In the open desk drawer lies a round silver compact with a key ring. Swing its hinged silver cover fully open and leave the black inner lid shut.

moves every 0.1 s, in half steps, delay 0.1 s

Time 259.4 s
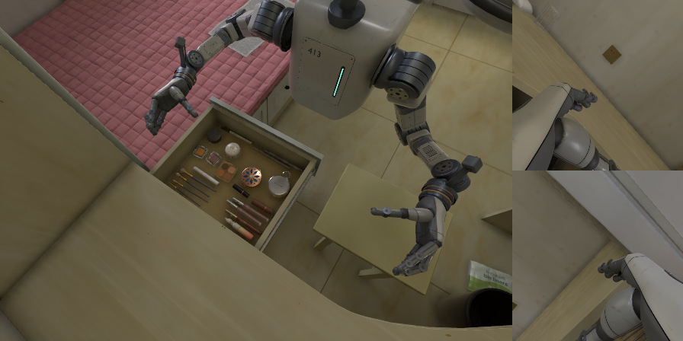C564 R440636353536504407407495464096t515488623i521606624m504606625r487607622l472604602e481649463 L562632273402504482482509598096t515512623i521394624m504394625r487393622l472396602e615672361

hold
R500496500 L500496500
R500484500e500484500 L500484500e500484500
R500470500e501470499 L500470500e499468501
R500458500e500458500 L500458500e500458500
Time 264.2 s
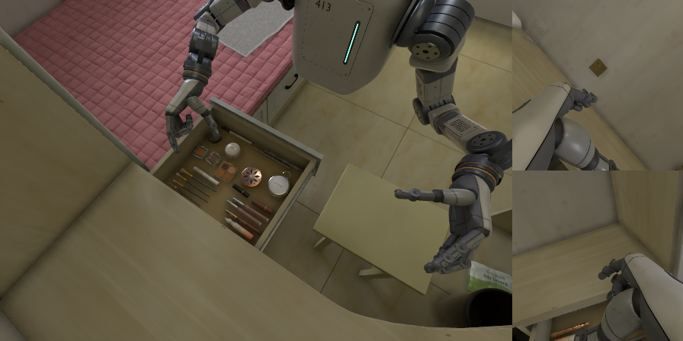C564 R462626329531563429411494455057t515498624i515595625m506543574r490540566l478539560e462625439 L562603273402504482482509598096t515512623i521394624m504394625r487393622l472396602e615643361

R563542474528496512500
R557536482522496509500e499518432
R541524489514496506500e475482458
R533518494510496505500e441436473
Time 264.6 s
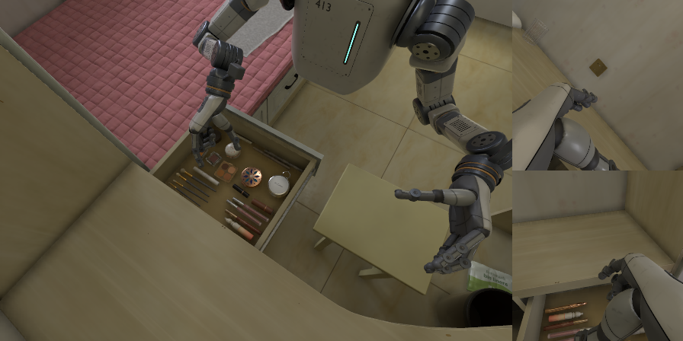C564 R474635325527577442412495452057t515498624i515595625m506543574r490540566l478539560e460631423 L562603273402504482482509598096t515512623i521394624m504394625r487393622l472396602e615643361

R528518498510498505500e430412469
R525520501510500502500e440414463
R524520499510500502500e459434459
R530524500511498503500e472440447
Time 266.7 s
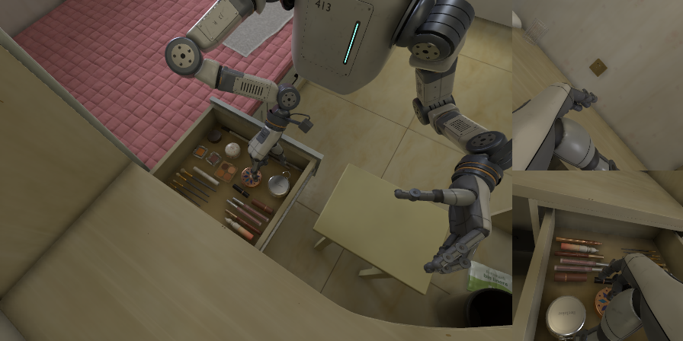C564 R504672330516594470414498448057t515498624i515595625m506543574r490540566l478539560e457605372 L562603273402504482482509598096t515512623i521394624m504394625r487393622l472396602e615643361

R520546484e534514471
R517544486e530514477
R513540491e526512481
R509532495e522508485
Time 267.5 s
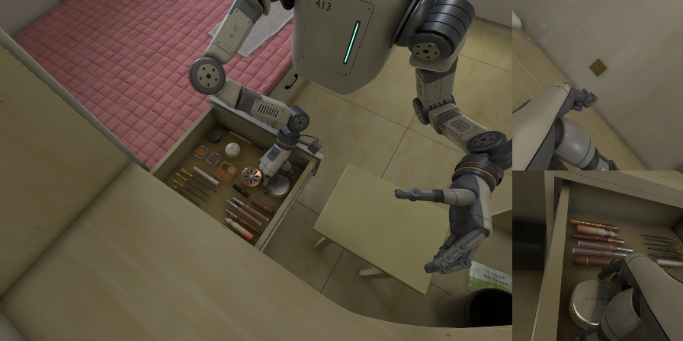C564 R510688325516594470414498448057t515498624i515595625m506543574r490540566l478539560e468610364 L562603273402504482482509598096t515512623i521394624m504394625r487393622l472396602e615643361

hold
hold
Rt500508498i499489493
Rt500512492i499486487
Rt500514485i500488485
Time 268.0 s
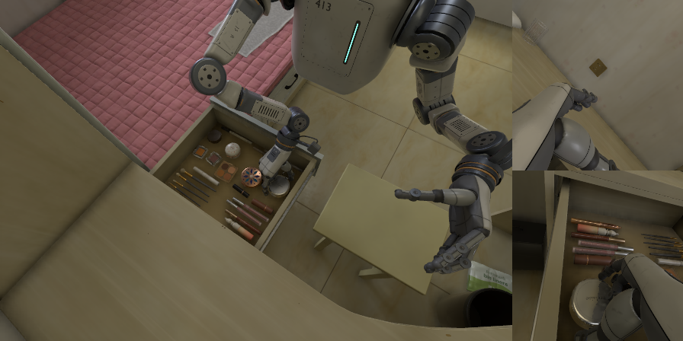C564 R510688325516594470414498448053t515500624i515592624m506543574r490540566l478539560e468609364 L562603273402504482482509598096t515512623i521394624m504394625r487393622l472396602e615643361

Rt501512492i501499504
Rt500509504i501492509m500500498r500501498l501500498
Rt499507510i502482506m500500497r500500497
Rt499507508i502477499m500500497r500500497l501500497
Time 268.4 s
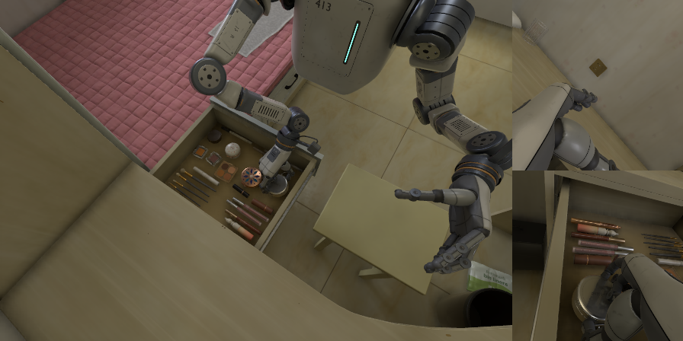C564 R510688325516594470414498448042t516510616i514591621m506543574r490540566l479539559e468609364 L562603273402504482482509598096t515512623i521394624m504394625r487393622l472396602e615643361

Rt500513502i502481494m500500497r500500497
Rt502519497i502485495m500500497r500500497l500500498
Rt502521496i501488496m500500497r500500497l500500498
Rt502520497m500500497r500500497l500500498
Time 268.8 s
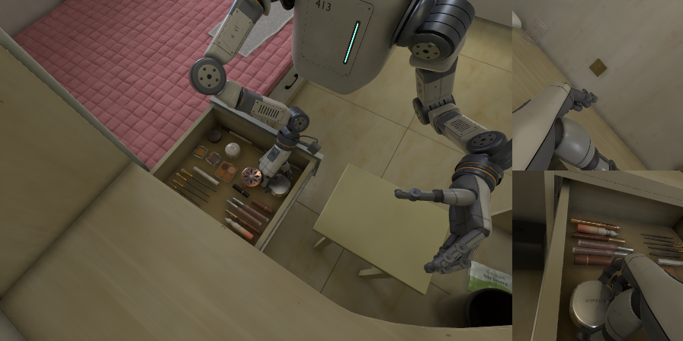C564 R510688325516594470414498448044t515504623i515583619m506544570r490540562l479540556e468609364 L562603273402504482482509598096t515512623i521394624m504394625r487393622l472396602e615643361

hold
Rt500514497m500500497r500501497l500501498
hold
Rt499514498m500500497l500501498 Li501500500r500508501l500501501
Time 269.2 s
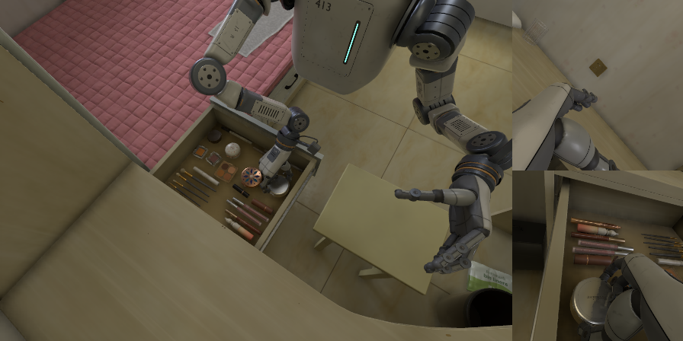C564 R510688325516594470414498448042t516508622i515587619m506544566r490540559l479540554e468609364 L562603273402504482482509598096t515512623i521394624m504394625r487393622l472396602e615643361

Rm500501498r499501499l500501498 Li502500500m501500500r500538496l502520507
Ri502483498 Lm502500500r502563471l505552498
Li502500500r502553451l507562471
Rm500501499r500501499 Lr502525452l505540452
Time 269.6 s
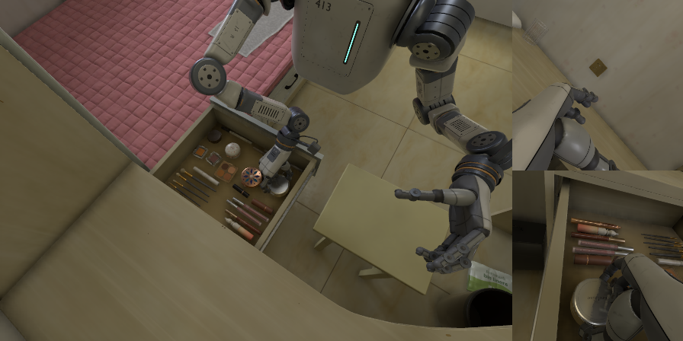C564 R510688325516594470414498448043t515507621i515586619m506544563r490541557l478541551e468609364 L562603273402504482482509598096t515512623i523395624m505394625r487435615l474421609e615643361

Lr501504473l502513464
Rt502516499r500501499 Ll500500483
hold
R499476501 L489504500501504504500t500497501i500504501m500501500r500500499l501499497
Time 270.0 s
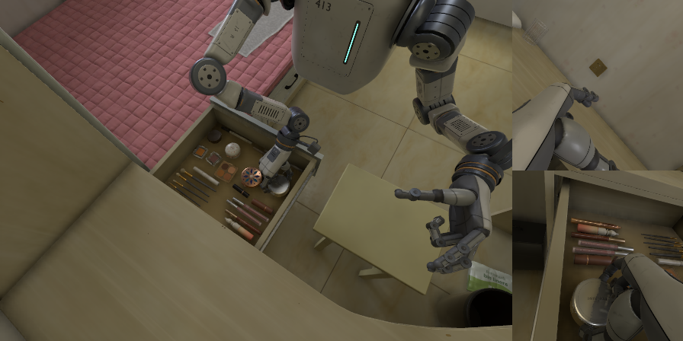C564 R510688325516594470414498448044t515506621i515585619m506545562r490542556l478541551e468609364 L562603273402504482482509598096t515512623i524395624m506394625r490460567l478462563e615643361

R496436501499500499500 L469510502505512509500t500490503i499507502m500505501r500500497l501500498
R494406500497500494500 L455514504507518513500t500496501i500503501m500502500r500500499l500499499
R496396496496502490500 L452514504508520514500t500501500i500498500m500501500
R499400487495502486500 L453514506508520514500r500500501
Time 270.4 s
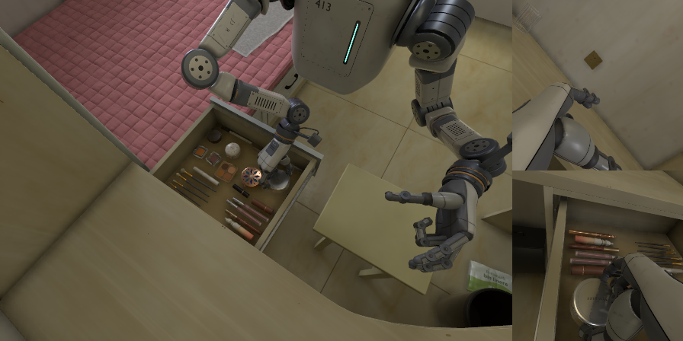C564 R509676325518593469414499448044t515506621i515585619m506545562r490543556l478541551e464602364 L556605274401498490489505599092t515506625i523400626m506397626r490460565l479461560e613644360

R505402479492502480500 L450514505508520514500
R508412473491502476500 L450514505508520514500
R511428468490502471500 L450514505508520514500
R510440466488502470500 L450514505507520513500
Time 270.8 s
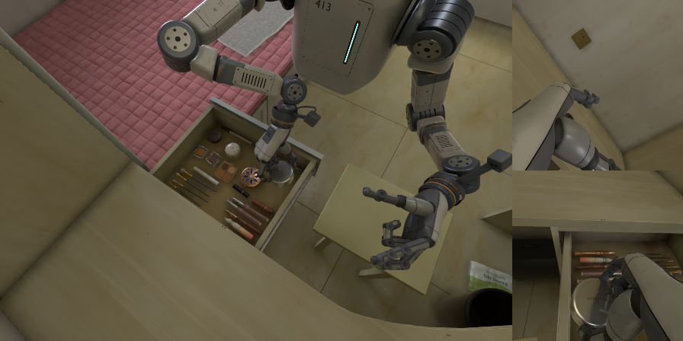C564 R511655321530588464414509450044t515506621i515585619m506545562r490543556l478541551e457590368 L545607275401487504505499600096t515510624i524398626m506396626r490460566l478461560e609646356

R504448466487504471500 L449514507507520513500
R495450466485504473500 L449514507508520514500
R484446468484506474500 L447514508508520514500
R470442471481508477500 L445514508508520514500
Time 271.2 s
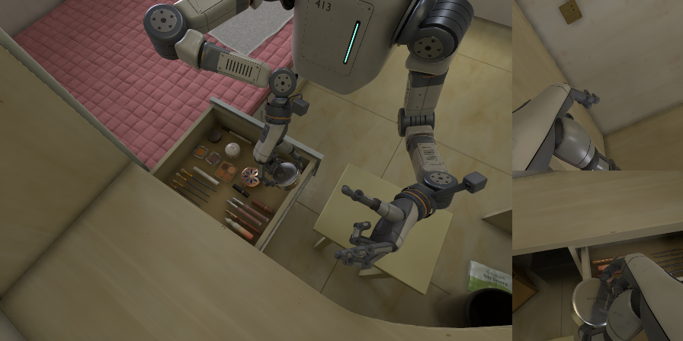C564 R513643314547576456416523450044t515506621i515585619m506545562r490543556l478541551e451587374 L534610277405476518520495598096t515510624i524398626m506396626r490460566l478461560e602648352

R461440473480508478500 L445512508507520516500
R451438474478510479500 L444512511507520516500e475502482
R441436475477510481500 L443512512508520514500e484500480
R434434477475512482500t503517499r500501500 L442512514507520513500e485498475
